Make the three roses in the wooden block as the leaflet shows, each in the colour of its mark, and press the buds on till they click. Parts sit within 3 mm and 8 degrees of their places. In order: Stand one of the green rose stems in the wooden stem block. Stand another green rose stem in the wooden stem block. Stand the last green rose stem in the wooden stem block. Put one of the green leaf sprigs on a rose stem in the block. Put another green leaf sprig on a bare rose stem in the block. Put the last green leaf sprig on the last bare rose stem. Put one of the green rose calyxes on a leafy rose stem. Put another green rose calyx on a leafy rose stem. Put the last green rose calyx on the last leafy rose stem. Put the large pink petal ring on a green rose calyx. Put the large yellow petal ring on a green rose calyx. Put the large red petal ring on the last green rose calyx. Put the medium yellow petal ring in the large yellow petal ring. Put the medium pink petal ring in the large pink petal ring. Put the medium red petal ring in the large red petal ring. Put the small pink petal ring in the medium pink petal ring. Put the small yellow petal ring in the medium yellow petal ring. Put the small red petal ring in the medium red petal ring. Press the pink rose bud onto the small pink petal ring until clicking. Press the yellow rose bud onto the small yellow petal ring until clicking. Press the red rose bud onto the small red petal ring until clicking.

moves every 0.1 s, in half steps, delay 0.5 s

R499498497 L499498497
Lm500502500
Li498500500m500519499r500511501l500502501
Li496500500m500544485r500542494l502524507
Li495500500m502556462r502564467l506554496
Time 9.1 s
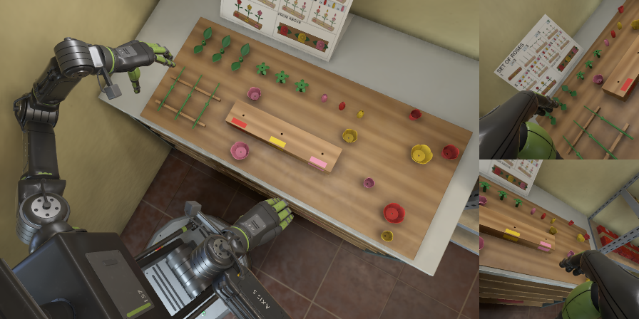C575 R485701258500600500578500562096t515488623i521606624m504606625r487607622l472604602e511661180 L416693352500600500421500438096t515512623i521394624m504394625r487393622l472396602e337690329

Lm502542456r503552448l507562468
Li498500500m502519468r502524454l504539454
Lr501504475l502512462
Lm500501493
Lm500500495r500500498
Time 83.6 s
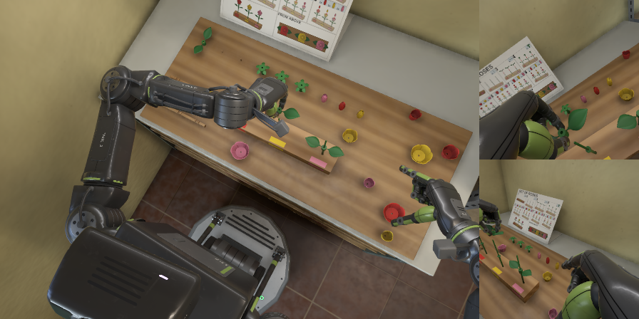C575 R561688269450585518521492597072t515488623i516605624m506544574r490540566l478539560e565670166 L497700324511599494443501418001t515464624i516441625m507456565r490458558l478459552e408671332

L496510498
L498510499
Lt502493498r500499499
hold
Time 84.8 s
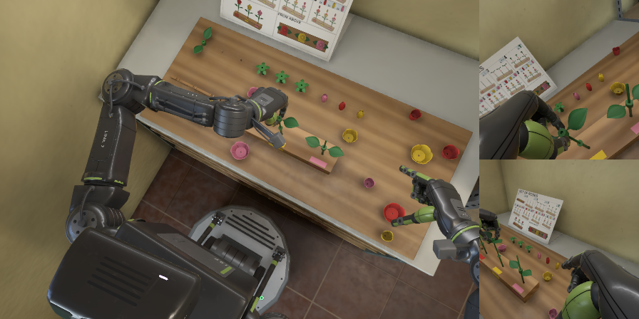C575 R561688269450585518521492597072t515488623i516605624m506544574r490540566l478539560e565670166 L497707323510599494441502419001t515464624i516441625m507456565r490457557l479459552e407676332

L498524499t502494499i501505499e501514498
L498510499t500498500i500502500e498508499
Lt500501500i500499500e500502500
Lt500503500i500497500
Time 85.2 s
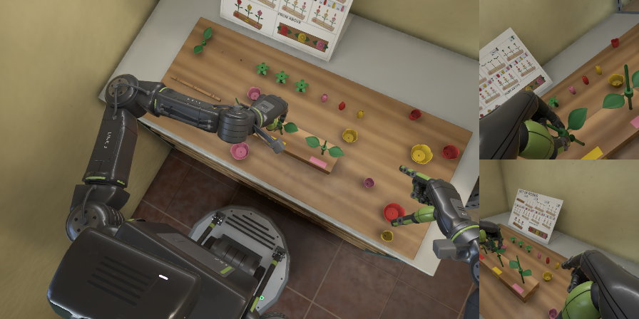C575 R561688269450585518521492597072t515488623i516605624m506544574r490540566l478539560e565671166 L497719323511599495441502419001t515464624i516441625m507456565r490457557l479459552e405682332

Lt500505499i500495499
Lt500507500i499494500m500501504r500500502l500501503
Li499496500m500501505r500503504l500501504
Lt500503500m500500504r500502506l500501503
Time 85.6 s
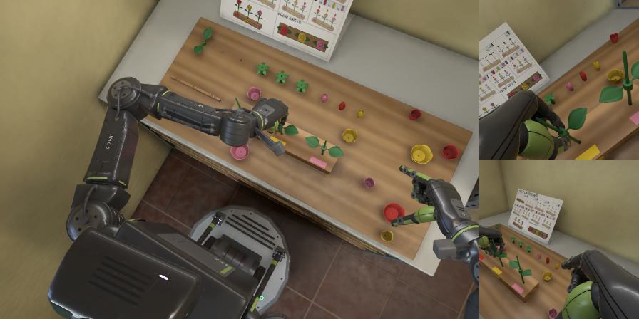C575 R561688269450585518521492597072t515488623i516605624m506544574r490540566l478539560e565671166 L498722323511599495441502419003t515465625i516440626m507456565r490457557l479459552e405684331

Lm500500502
Lm500500502r500499504l500500502
Lr500500502
Lm500500502r500500502
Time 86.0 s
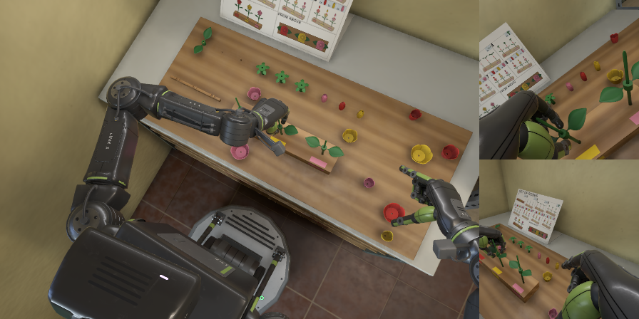C575 R561688269450585518521492597072t515488623i516605624m506544574r490540566l478539560e565671166 L498722323511599495441502419012t515472625i515434625m507457568r490459560l478460555e405684332

Lm500500502l501500502
L497496501m500500502r500500501
L497482501m499500502
L497464501t500502500i500499500m499500502
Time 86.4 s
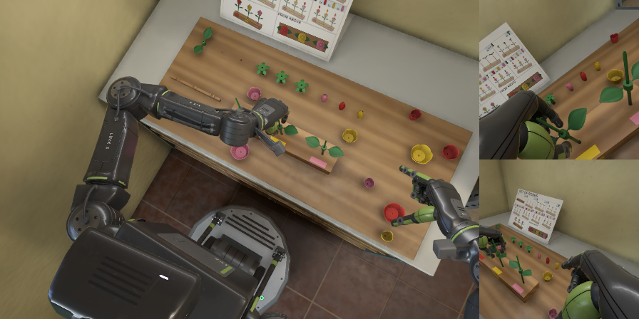C575 R561688269450585518521492597072t515488623i516605624m506544574r490540566l478539560e565671166 L498722323511599495441502419011t515472624i515434625m507457571r490459565l478460558e405684332

L496450498m500499502
L494442504500496500500t500502500i500499500
L478448526500488500500
L462460549500480500500
L447472569498474499500
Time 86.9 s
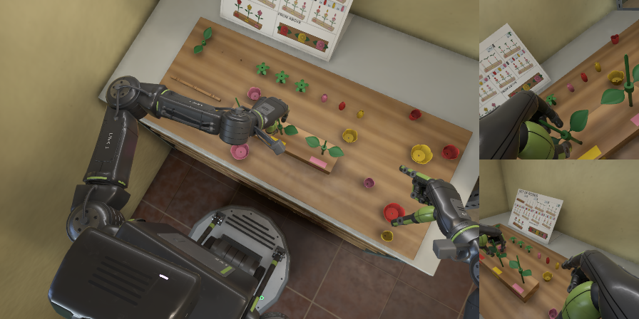C575 R561688269450585518521492597072t515488623i516605624m506544574r490540566l478539560e565671166 L498717324511599495441502419013t515473624i515433625m506457573r490459566l479460559e405682332

L439478579498470499500e452484501
L436484581500468500500e452484500
L437488582500468500500
L437492584500468500500
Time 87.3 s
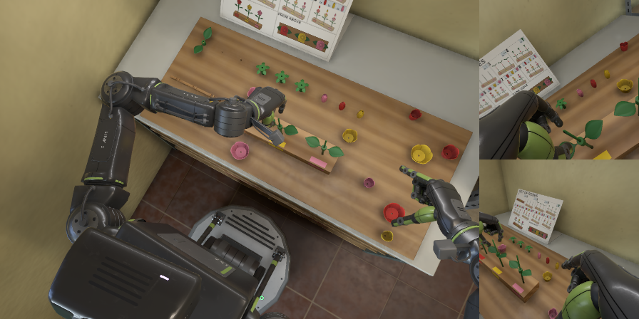C575 R561688269450585518521492597072t515488623i516605624m506544574r490540566l478539560e565671166 L494708329512599496448502414015t515474624i515432625m507456574r490459566l479460559e403677332

L437496584499466502500
L435498583499466502500
L435502583502468501500
L437506584502468501500e474498496
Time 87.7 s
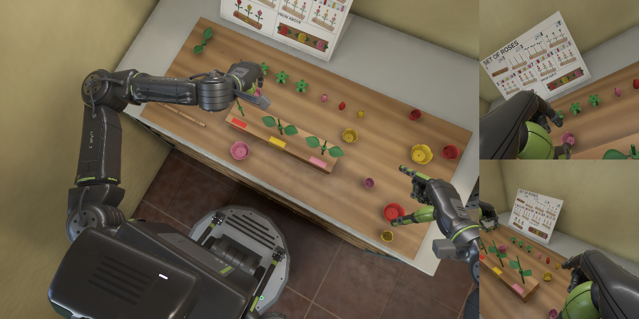C575 R561687269450585518521492597072t515488623i516605624m506544574r490540566l478539560e565671166 L480705347513599497470501405015t515474624i515432625m507456574r490459566l479460559e392675332

L437508582500468500500e482494497
L438512580500468500500
L437518582502466501500
L438524580502466501500
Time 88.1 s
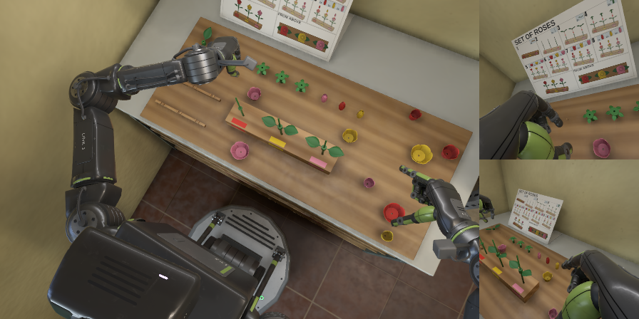C575 R561688269450585518521492597072t515488623i516605624m506544574r490540566l478539560e565671166 L465705369513599500498501400015t515474624i515432625m507456574r490459566l479460559e385675332

L440530577500468500500
L443540574500468500500
L447550571502468501500e522510505
L452564562502468501500
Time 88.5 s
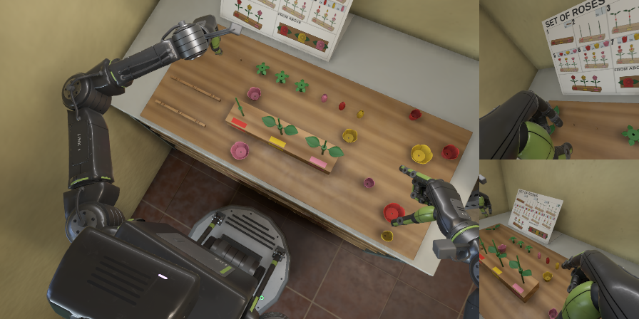C575 R561688269450585518521492597072t515488623i516605624m506544574r490540566l478539560e565671166 L453708385512599503520500402015t515474624i515432625m507456574r490459566l479460559e382675331

L461574551503468499500
L475578533503470499500
L486574518500474500500
L492558508500484500500
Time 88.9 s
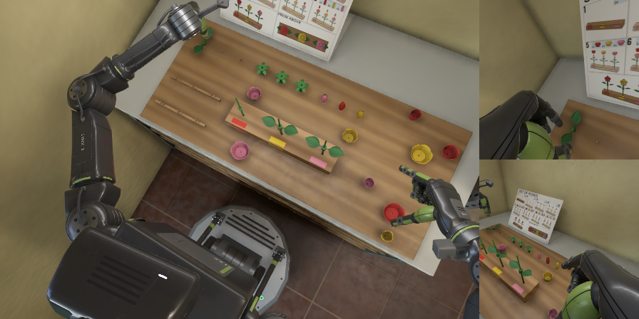C575 R561688269450585518521492597072t515488623i516605624m506544574r490540566l478539560e565671166 L441717402511599505544499410015t515474624i515432625m507456574r490459566l479460559e385678331

L497540501
L498520499
hold
hold
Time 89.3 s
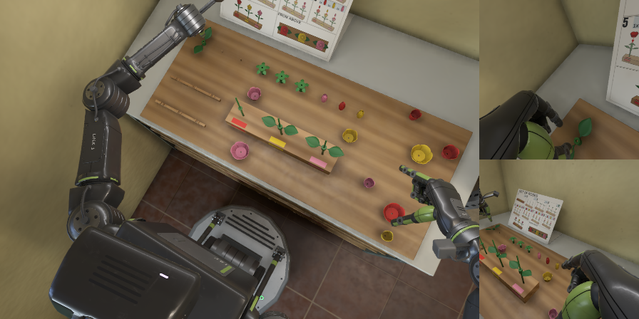C575 R561687269450585518521492597072t515488623i516605624m506544574r490540566l478539560e565671166 L434736411510599507564499423015t515474624i515432625m507456574r490459566l479460559e392684332

hold
L496512498
L494524498
L494532498500498500500
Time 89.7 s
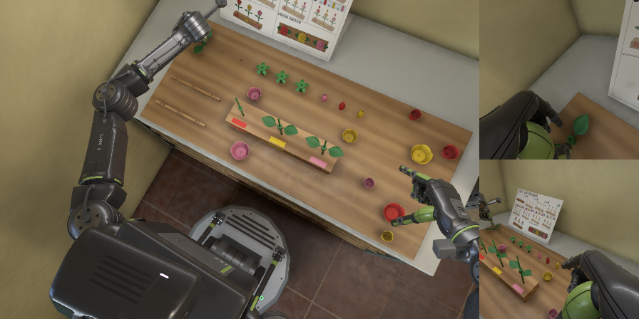C575 R561687269450585518521492597072t515488623i516605624m506544574r490540566l478539560e565671166 L434740412510599507565499424015t515474624i515432625m507456574r490459566l479460559e394687331

L496534498
L496530498
L496524498
L499512497
hold
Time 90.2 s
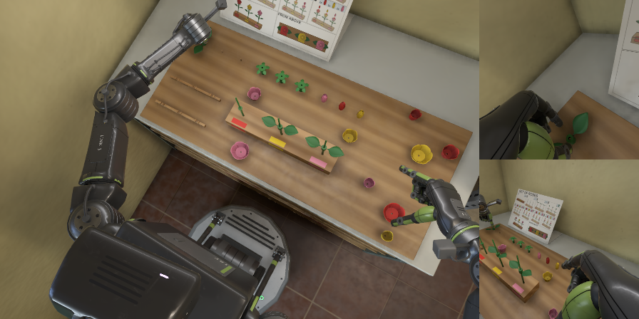C575 R561688269450585518521492597072t515488623i516605624m506544574r490540566l478539560e565671166 L433743411509599507565500424015t515474624i515432625m507456574r490459566l479460559e394689331

hold
Lt500495500i500505500
hold
L498500499i500505500
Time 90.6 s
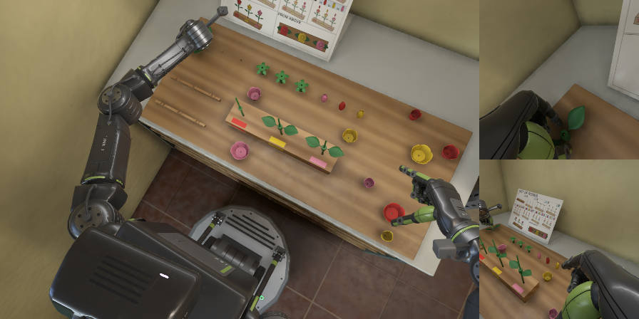C575 R561688269450585518521492597072t515488623i516605624m506544574r490540566l478539560e565671166 L433750411509599508566500425015t515474624i515432625m507456574r490459566l479460559e395692330

Lt500496500i500506500
Lt500497500i501506500
Lt500497500i501507500
Lt500496500i501507499
Lt500501500i501507500
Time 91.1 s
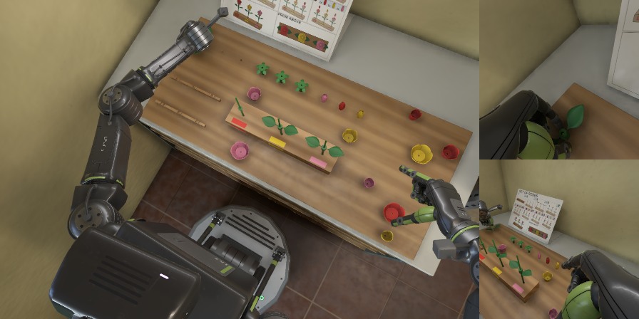C575 R561688269450585518521492597072t515488623i516605624m506544574r490540566l478539560e565671166 L433750411509599508566500425008t515470624i515436626m507456574r490459566l479460559e395692330

Lt500499500i500504499
Lt501494498i501507497m500500498r500500499l500500499
Lt501491497i501508496m500500497r500500497l500500497
Lt501488497i502510496m500500497
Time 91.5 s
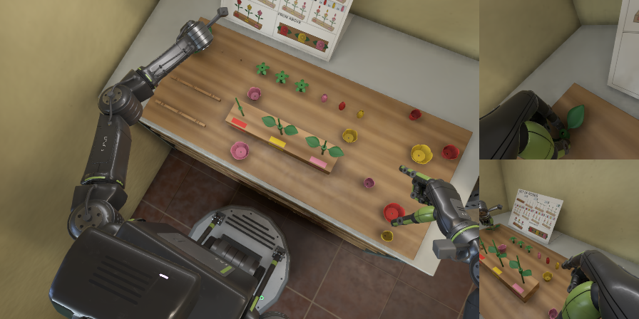C575 R561688269450585518521492597072t515488623i516605624m506544574r490540566l478539560e565671166 L433750411509599508566500425004t515467624i516441626m507456574r490459566l479460559e395692330

Lm500500497r500500497
Lt501490498m500500497r500500497l501499498
Lt501491498i502511497m500500497l501499498
L498498499m500500497r500500497l501499498
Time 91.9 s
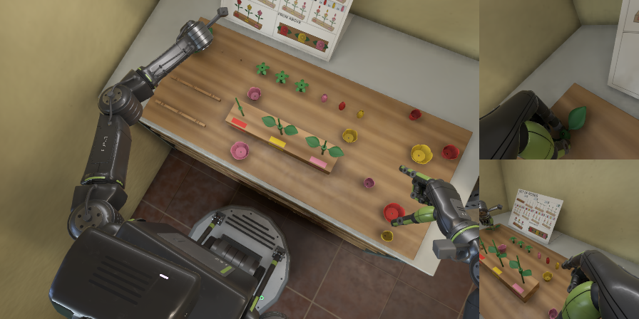C575 R561688269450585518521492597072t515488623i516605624m506544574r490540566l478539560e565671166 L433750411509599508566500425003t515468624i516444627m507456573r490459565l479460558e395692330

L501484498m500500497r500500497l500500498e499484502
L502466494500504500500e488480502
L509446478502516501500t502492498m500500498r500499498l500500499e464478502
L519438456500528500500t502494499i501508498m500500499r499498500
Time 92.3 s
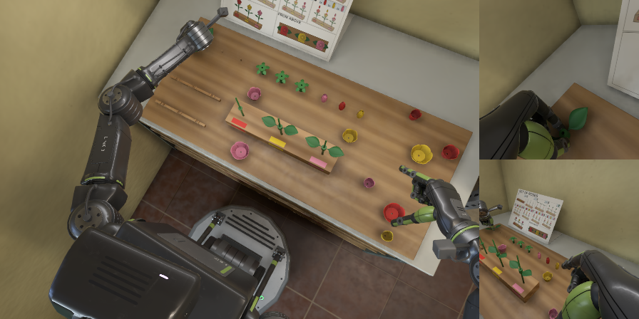C575 R561687269450585518521492597072t515488623i516605624m506544574r490540566l478539560e565671166 L433750411509599508566500425001t515466624i516443626m507456569r490460561l479460555e395692330

L524436443500534500500m500500501r500499501l500500501
L528440438498536499500
L531444435498536499500t502492498r500500501
L534444434498536499500t502491497i501509497
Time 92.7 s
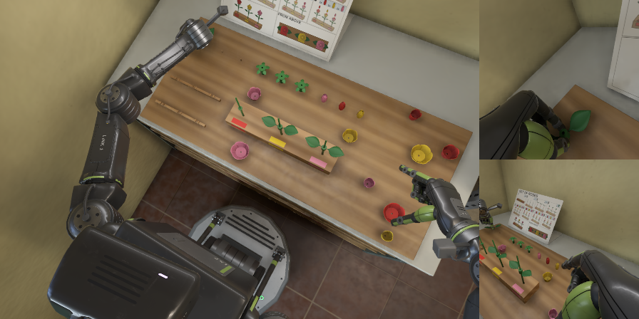C575 R561688269450585518521492597072t515488623i516605624m506544574r490540566l478539560e565671166 L435744409509599508561500421001t514466625i517443627m507456566r490459558l479460553e391688331

L536444430498538499500t502490497i501510497
L534444430498538499500i501511496m500500499r500500499l500500499e474474496
L534444430498538499500m500500498
L534446430500538500500r500499498l500499499
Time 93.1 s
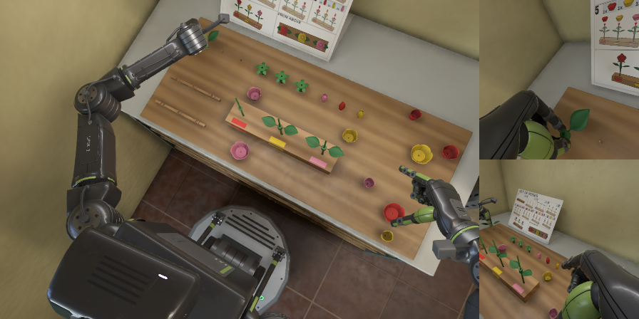C575 R561687269450585518521492597072t515488623i516605624m506544574r490540566l478539560e565671166 L440732398511599505541500409002t515467625i517443627m507456567r490458559l478460554e380684330

L534448430500538500500i502510497
L534450430498536499500
L536450430498536499500
L536450429498538499500
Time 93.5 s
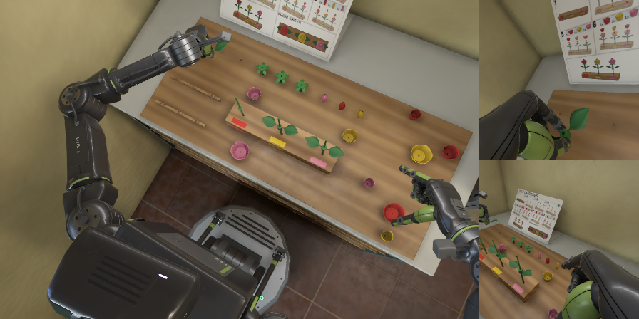C575 R561687269450585518521492597072t515488623i516605624m506544574r490540566l478539560e565671166 L449719380512599502510500401001t515466625i516444626m507456566r490458559l478460553e374679329

L537452427498538499500t501492498i501509497
L535456428498536499500t501491498i501510497
L532462433498532499500t501492498i501509497e515480506
L528472442500528500500
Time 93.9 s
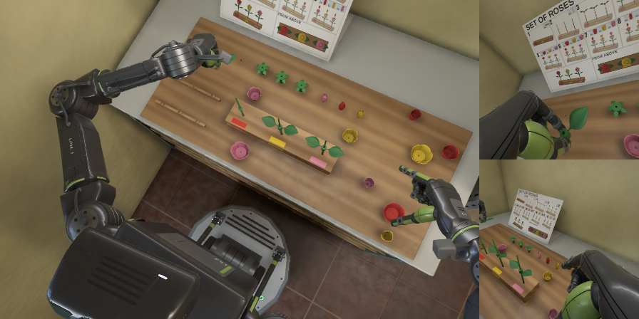C575 R561688269450585518521492597072t515488623i516605624m506544574r490540566l478539560e565671166 L456709366512599499485501401001t515466625i516443627m507456565r490457558l478459553e372676329

L518490462500520500500t501493498i501508498m500500501r500501501l501501501
L507506479498510499500i501507498m500500502
L502508490r500501502
Lm500500502l500500501
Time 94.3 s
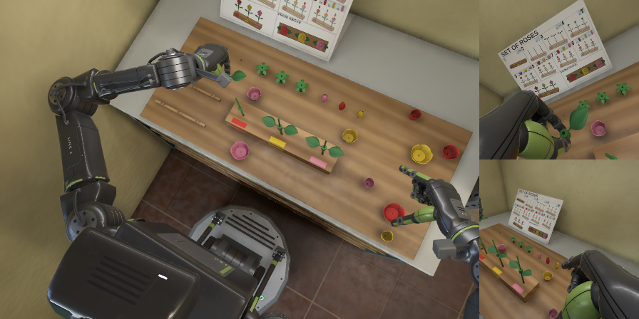C575 R561688269450585518521492597072t515488623i516605624m506544574r490540566l478539560e565671166 L464699350511599495458500409002t515466625i516444627m507456565r490457558l478459553e375672329

hold
hold
hold
L499498497501510498500
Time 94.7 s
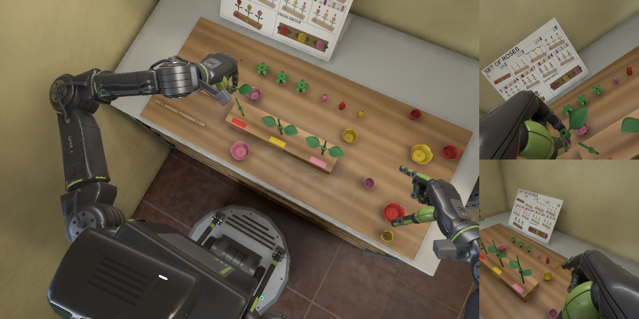C575 R561688269450585518521492597072t515488623i516605624m506544574r490540566l478539560e565670166 L468698343510599494447500415002t515466625i516443627m507456566r490458559l479460553e376672330

L500498496502520496500
L499498493502524496500
L499498493503522499500
L500498496501512498500
L499498497501504498500
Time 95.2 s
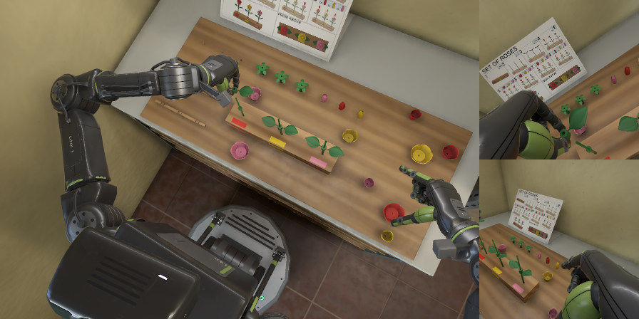C575 R561688269450585518521492597072t515488623i516605624m506544574r490540566l478539560e565670166 L469698343510599493445500417002t515466625i516443627m507456568r490459560l478459554e376672330

hold
L497498501500500500500
hold
hold
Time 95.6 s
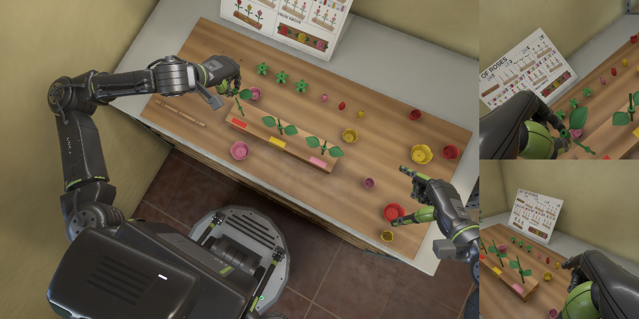C575 R561687269450585518521492597072t515488623i516605624m506544574r490540566l478539560e565670166 L469698342511599493434502425002t515466625i516443627m507456568r490459560l478459554e374673329

hold
L495502491
L493508486
L494510489
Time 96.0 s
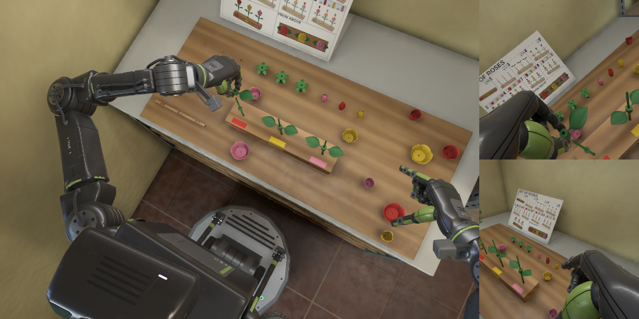C575 R561688269450585518521492597072t515488623i516605624m506544574r490540566l478539560e565670166 L469698342511599493433502426002t515466625i516443627m507456568r490459560l478459554e374673329

L496510494
L497510497
L496510498
L496510498
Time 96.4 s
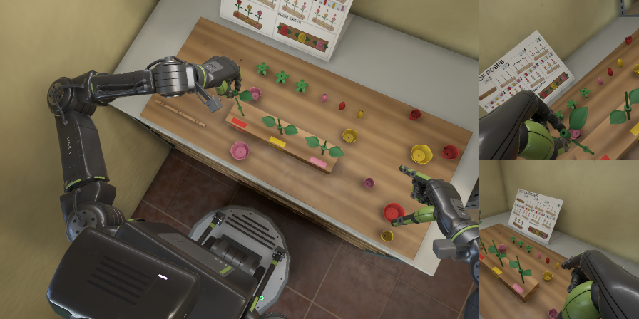C575 R561688269450585518521492597072t515488623i516605624m506544574r490540566l478539560e565670166 L469699340511599493433503426002t515466625i516443627m507456568r490459560l478459554e373674329

L498510499
L498506499
hold
hold
